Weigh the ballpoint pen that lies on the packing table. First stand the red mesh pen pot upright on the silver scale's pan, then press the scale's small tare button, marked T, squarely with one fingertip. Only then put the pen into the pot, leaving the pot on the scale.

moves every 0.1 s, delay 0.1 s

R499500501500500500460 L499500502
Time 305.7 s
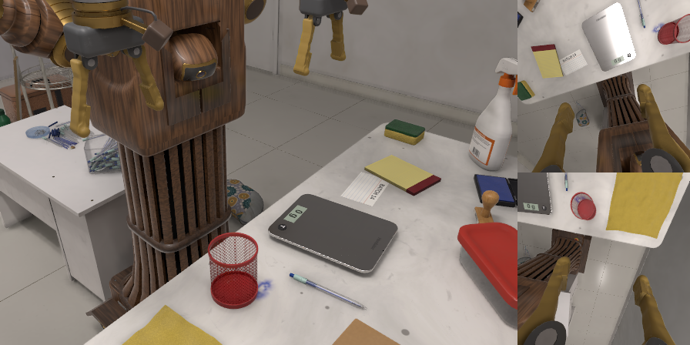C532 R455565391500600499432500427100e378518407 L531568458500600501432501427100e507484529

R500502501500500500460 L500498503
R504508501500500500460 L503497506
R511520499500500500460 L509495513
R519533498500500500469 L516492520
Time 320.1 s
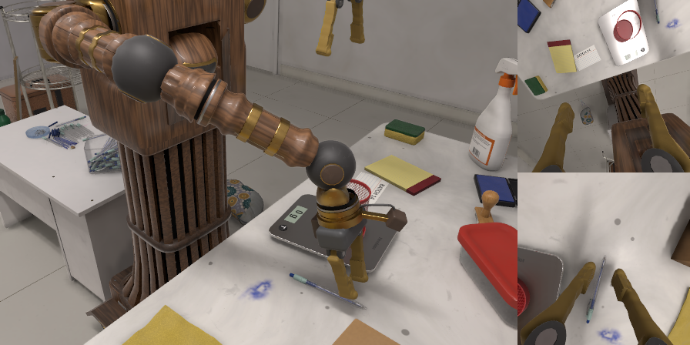C532 R541636385524596486445501416028e458551412 L542563471500600501432500427100e512481540

hold
hold
R498508503498500499500
R499517503
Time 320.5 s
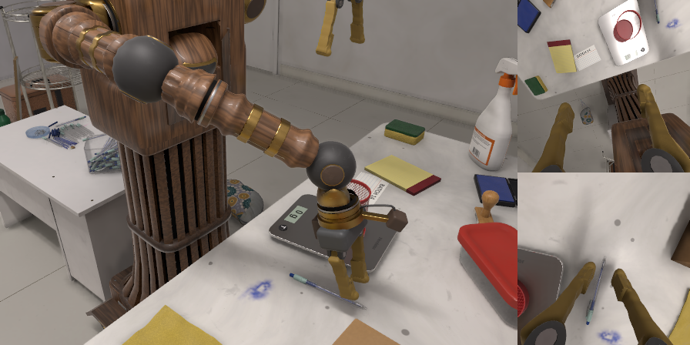C532 R542638385524596485445501416028e458552412 L542563471500600501432500427100e512481540

R499523503
R499522503
R497516503
R496510503
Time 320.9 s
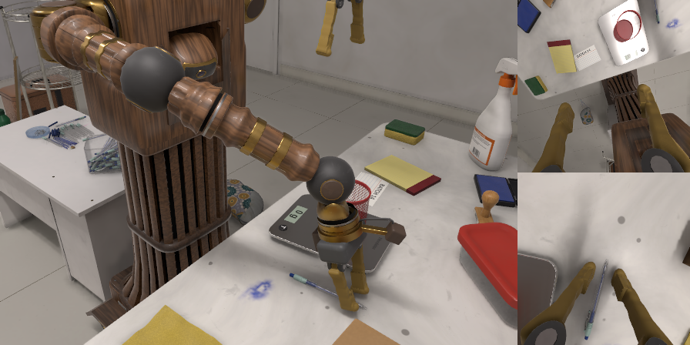C532 R542645385525596484445500416028e460557413 L542563471500600501432500427100e512481540

R497504503
R497502503499500500500
hold
hold
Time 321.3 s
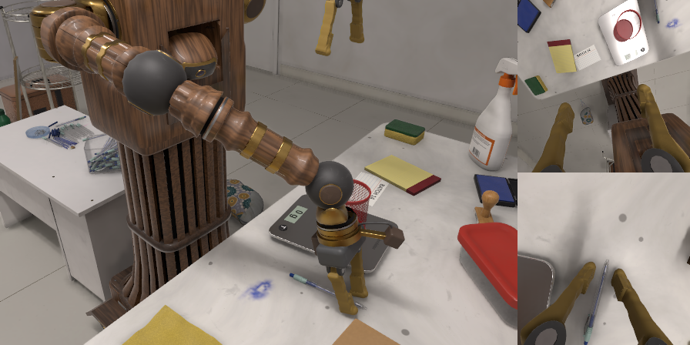C532 R542645385525596484445500416028e461557414 L541563471500600500432500427100e512481540

hold
R497501503499500500490
R497500503499500500490
R497500503499500500490
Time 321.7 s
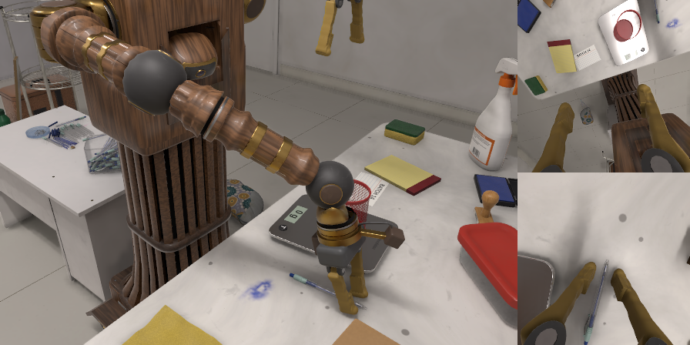C532 R542645385524596484445500416018e461557414 L542563471500600500432500427100e512481540

R496500502500500499491 L499499501
hold
hold
R496499502499500500497
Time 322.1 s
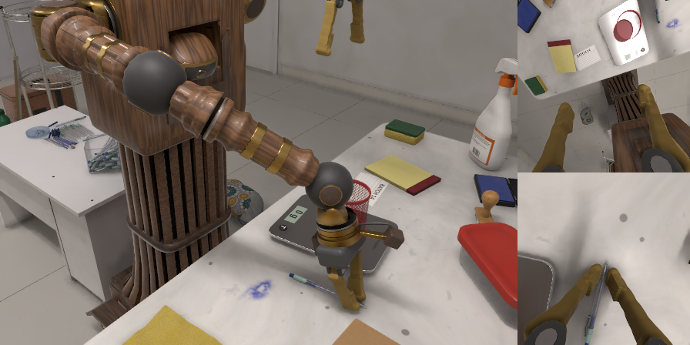C532 R542645385525595484445501416009e460557413 L542563471500600501432500427100e512481540

R497498502
R497493503
R497487503499499499500
R499477506500495495500
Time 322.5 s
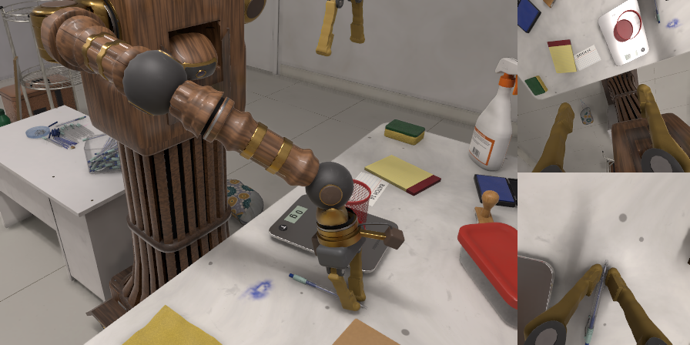C532 R542645385525595484445500416008e460556413 L542563471500600501432500427100e512481540

R501469510500491491500e488495490
R503464515501487487500
R504462520501484484500
R505461523501483483500
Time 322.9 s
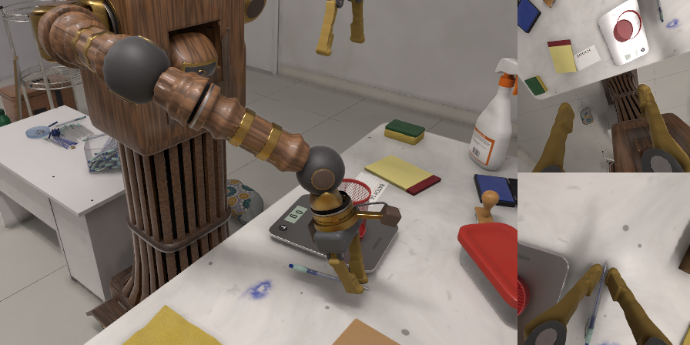C532 R544633389540591490458508409008e453549408 L542563471500600501432500427100e512481540

R505461525501483482500
R505462525501483482500
R505463526501483482500
R505463527501482482500
